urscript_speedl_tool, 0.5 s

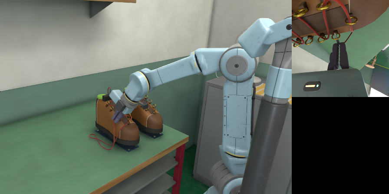R -94 426 865, -50 85 16, 63 48 -61, 5. Base. Camera 563, 2 36 93, 100 -5 0

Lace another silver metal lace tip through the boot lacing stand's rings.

speedl(in_tool([0.023, -0.001, 0.000, 0.00, 0.15, 0.01]), a=5)
rq_move(254)
set_base([0.000, 0.000, 0.000])
